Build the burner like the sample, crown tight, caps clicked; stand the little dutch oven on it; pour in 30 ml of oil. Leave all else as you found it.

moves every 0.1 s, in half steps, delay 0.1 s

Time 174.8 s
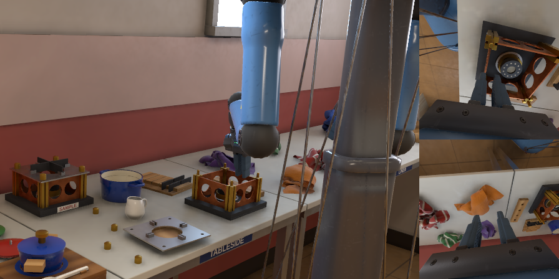C513 R609597715465591523445500416034e633576628 L526617665514598518421500562016e534572578

L419448530510490492500
L418450531511490494500
L416450534511490494500
L418450531508490493500
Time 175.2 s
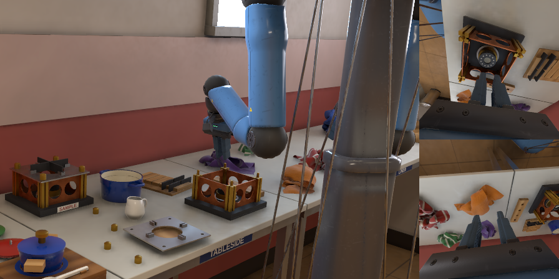C513 R609597715465591523445500416034e633576628 L510607671517595526417499556016e537575591

L418452531510488492500
L423458529513488494500
L440476522509492495500
L461496515505496496500
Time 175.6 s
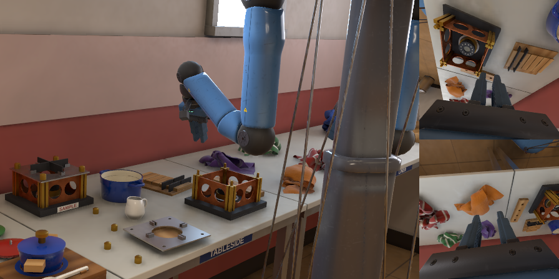C513 R609597715465591523445500416034e633576628 L493597678520591536413500549016e530576604

L482502508
L494500502
hold
hold
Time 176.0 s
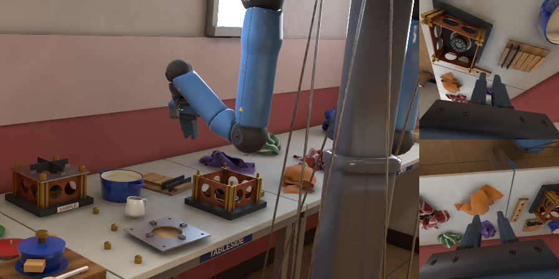C513 R609597715465591523445500416034e633576628 L489597679521591537412500548016e528576606

hold
B498498510
B494496528
B490493545
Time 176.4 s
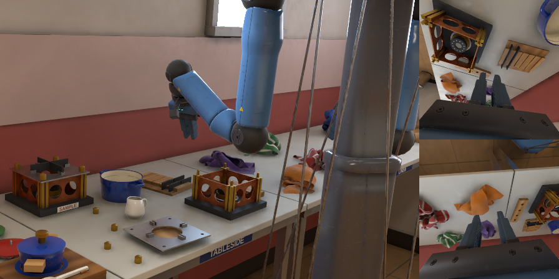C513 R607597715464591522447500415034e633576629 L488597677520591537411500546016e529576602

B487492554
B487492554
B489493546
L501500502 B494495530
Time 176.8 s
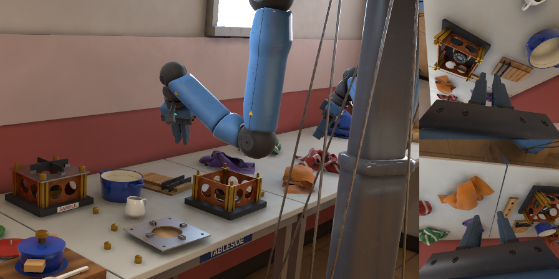C513 R594597712461591517461500408034e633576632 L482597655513591540405500532016e535576589

B498498512
hold
hold
hold
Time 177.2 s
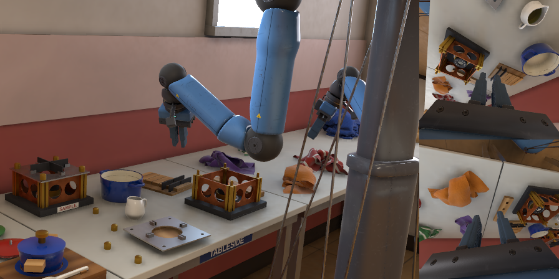C513 R591597712461591515465500407034e633576632 L481597651512591541404500528016e535576588

hold
hold
hold
hold
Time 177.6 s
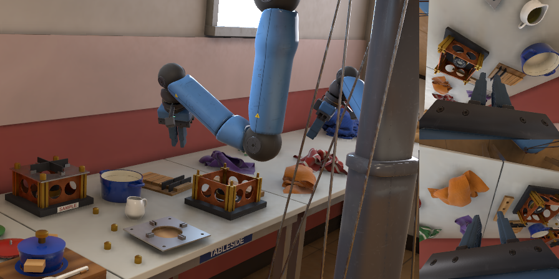C513 R591597712461591515465500407034e633576632 L481597651512591541404500528016e535576588

hold
hold
L494518481495506504503
L488538462491512505506
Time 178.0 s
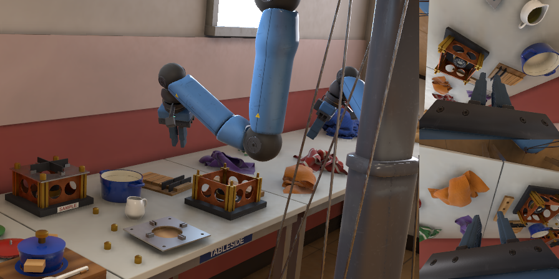C513 R591597712461591515464500407034e633576632 L480599650512591539405499530016e536576587

L482558445486518509500
L476570432483524512510
L474576426480526511500
L472578427478526511504
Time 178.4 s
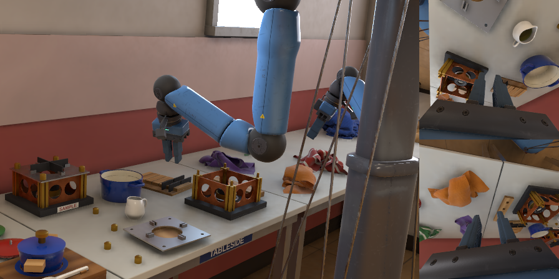C513 R591597712461591515465500407034e633576632 L476611638511595528410497544026e539576586

L472578427479526513500
L474576426479526513505
L475576428478528516500
L474574435480528515500
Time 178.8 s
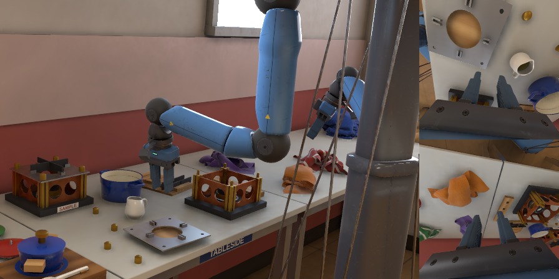C513 R591597712461591515465500407034e633576632 L470631620505600508423498564035e541576585

L480560452485520511500
L489544472490510508500
L494524489
hold
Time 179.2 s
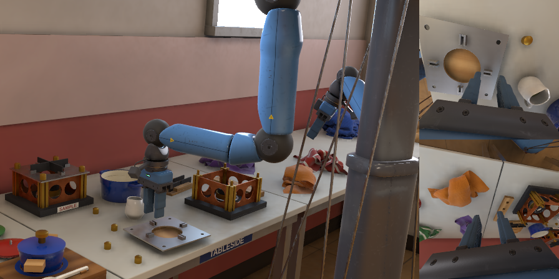C513 R591597712461591515465500407034e633576632 L467641612500600500430500571035e542576585

L500500500500500500500
hold
L500500500
L500508500
L502520499
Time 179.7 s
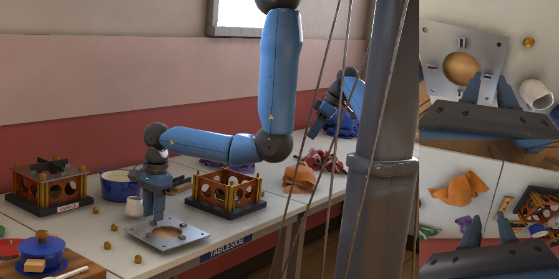C513 R591597712461591515465500407034e633576632 L467642612500600500430500571035e542576585

L502522499
L502518499
L500510500
hold
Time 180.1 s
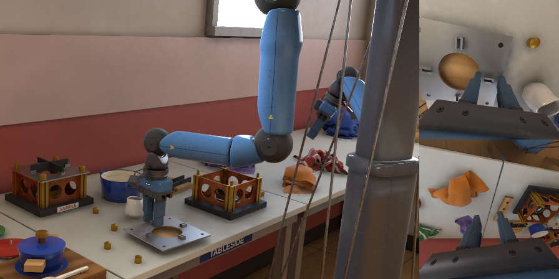C513 R591597712461591515465500407034e633576632 L468646612500600500430500571035e542576585

hold
L500500500500500500465
hold
hold
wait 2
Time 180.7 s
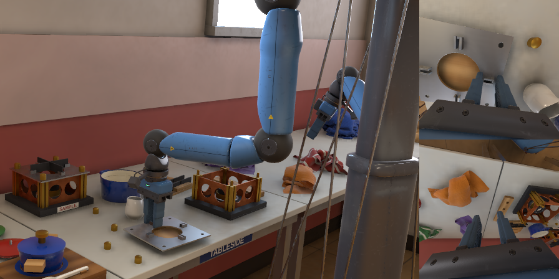C513 R591597712461591515465500407034e633576632 L468646612500600500430500571019e542576585

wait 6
L499500498
hold
hold
L504476505
L509448514
L514420525
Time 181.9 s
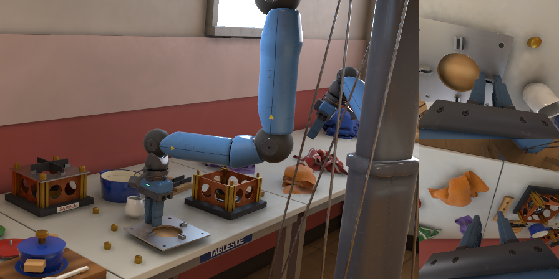C513 R590597712461591515465500407034e633576632 L468643613500600501430499571019e543576585

L523402537
L535410556
L545434574499498498500
L551458586
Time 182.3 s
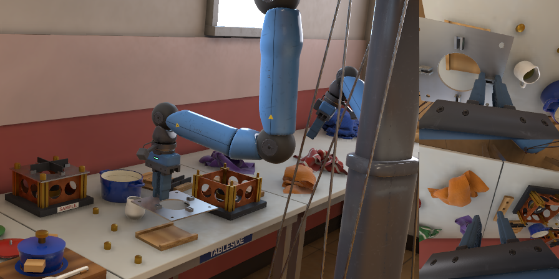C513 R591597712461591515464500407034e633576632 L475624625499600501429499570019e543576583

L553472592
L556480593499500498500
L556482595497498499500
L556484595
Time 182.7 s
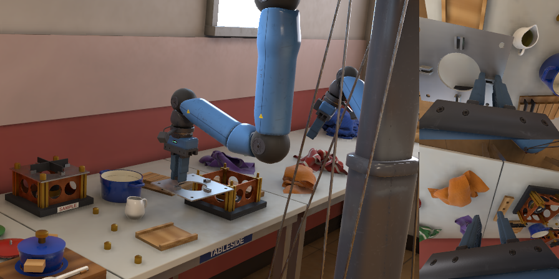C513 R590597712461591515464500407034e633576632 L487620646499600500428499569019e538576585

L557482597499498496500
L556482595
L556484595499498498500
L556486595499496498500
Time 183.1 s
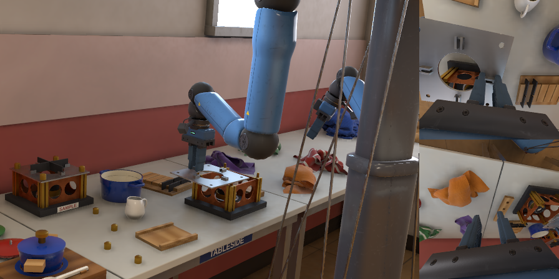C513 R590597712461591515464500407034e633576632 L499617667499600500426499567019e532576596

L554488590
L541498569499498496500
L527508544
L515506520499500498500
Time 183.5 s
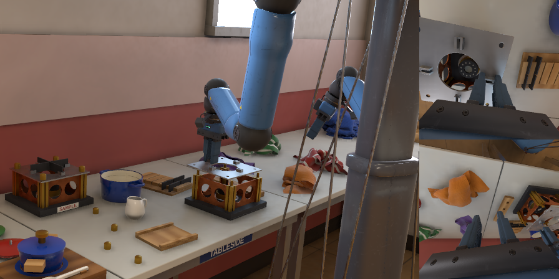C513 R591597712461591515464500407034e633576632 L508618683499600500424499566019e530574607

hold
hold
L499494498497500497500
hold
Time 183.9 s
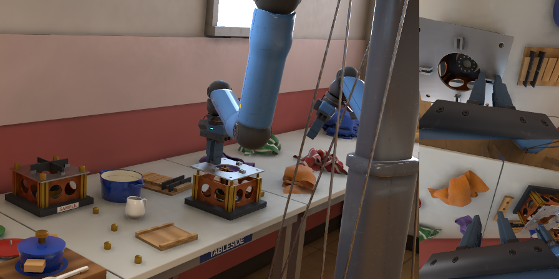C513 R590597712461591515465500407034e633576632 L508619683499600501425499566019e530574607

hold
L502496499497500497500
L504498501
L506500500
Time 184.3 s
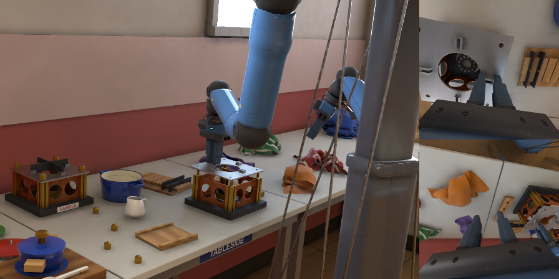C513 R590597712461591515465500407034e633576632 L508619684500600500425500566019e530574608

L506502498
L506504498497500497500
L504504499
L502504499
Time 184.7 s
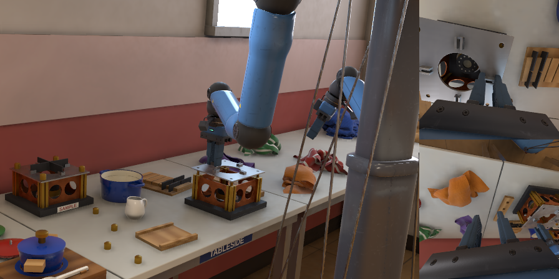C513 R591597712461591515465500407034e633576632 L509621684500600499424501566019e530574608

L500504500
L500506500
L502506499
L502506499
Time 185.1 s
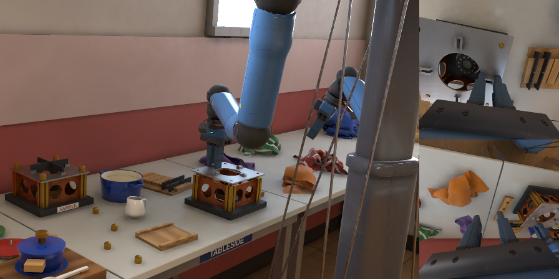C513 R591597712461591515465500407034e633576632 L509623684500600499425501566019e530574607

L502504499
L500504500
hold
hold
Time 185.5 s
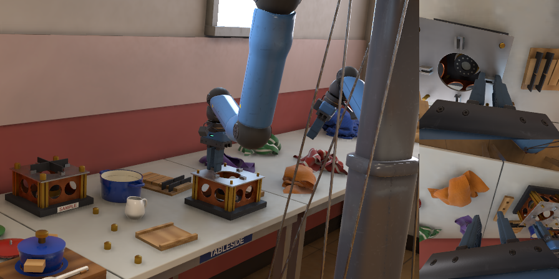C513 R591597712461591515465500407034e633576632 L509625683500600499425501566019e530574607

hold
L502502499502500499513
hold
hold
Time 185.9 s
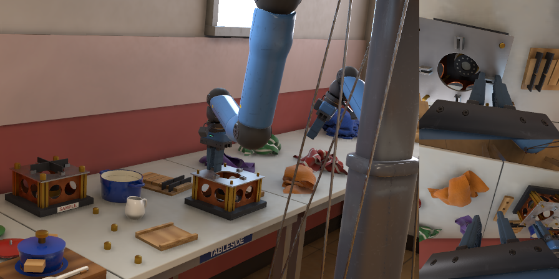C513 R591597712461591515465500407034e633576632 L509625683500600500424500565032e530574607

hold
hold
hold
L500478500500498500500
L493460498500494500500
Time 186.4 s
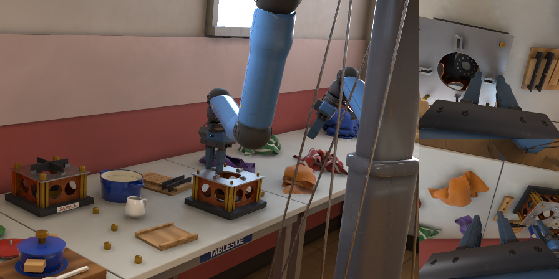C513 R591597712461591515464500407034e633576632 L509623683500600500424500565032e530574607

L465464482500482500500
L434480465498470501500
L414496456498464501500
L407506453500464500503
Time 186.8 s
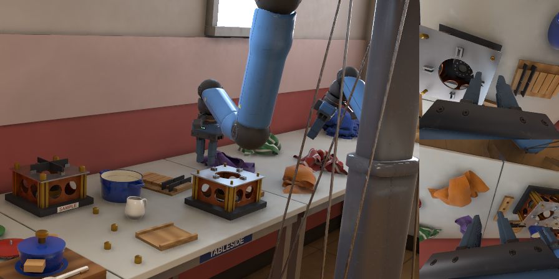C513 R591597712461591515465500407034e633576632 L497618677500600500413500549032e528574605

L405508453500464500500
L407508453500464500500
L407508453500466500500
L405508453499466503500
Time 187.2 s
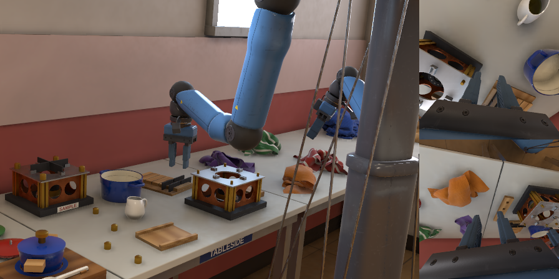C513 R591597712461591515465500407034e633576632 L476620666501600500403501523035e523574604

L405508453499464503500
L407510453498466501500
L407510453498466501500
L405508453501466502500
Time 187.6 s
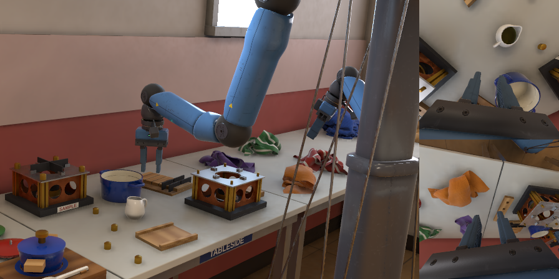C513 R591597712461591515465500407034e633576632 L455622655501600500400501496035e515572605

L407510454501466502500
L407518454499464503503
L414534456499462503500
L422550460500460500500
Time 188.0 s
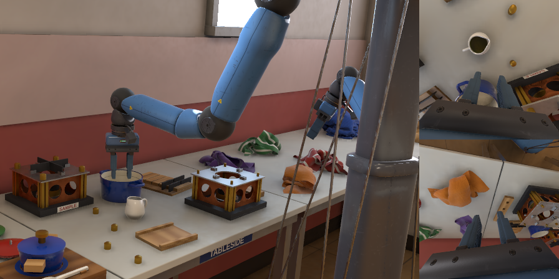C513 R591597712461591515465500407034e633576632 L432629644501600500406501465035e504568606

L435566469500462500500
L451576478499464503500
L470566485499472503500
L484548490501482502500
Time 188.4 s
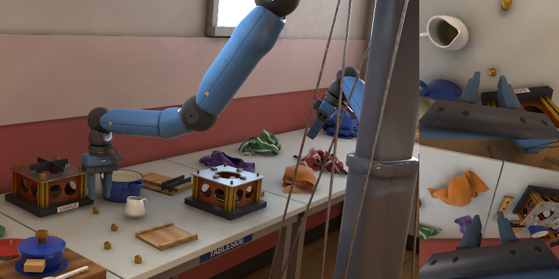C513 R590597712461591515465500407034e633576632 L422644639501600500418501443038e493563607

L493526498501492502500
hold
hold
L502500499500500500500
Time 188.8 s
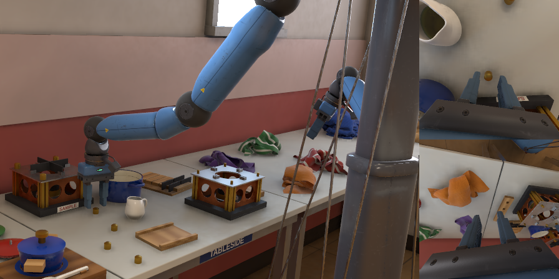C513 R591597712461591515465500407034e633576632 L422646639500600500419500441038e491562608

L502502499
L503512501
L503520501
L500522500
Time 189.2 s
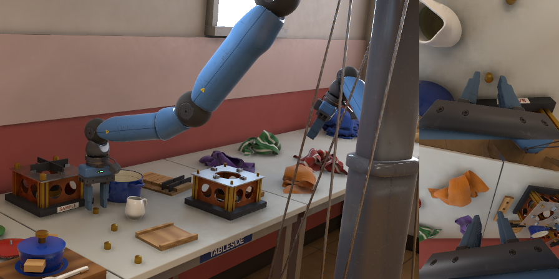C513 R591597712461591515465500407034e633576632 L422649639500600500419500441038e490561608

L502520499
L500510500
L500502500
L500500500
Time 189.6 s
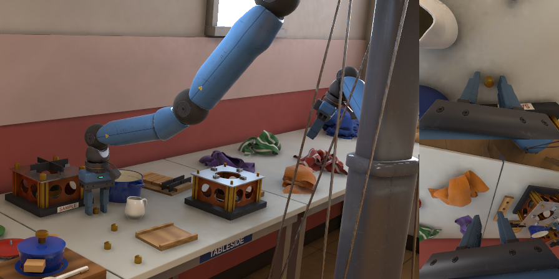C513 R591597712461591515465500407034e633576632 L422651639500600500419500441038e489560609

L502500499500500500462
hold
hold
hold
hold
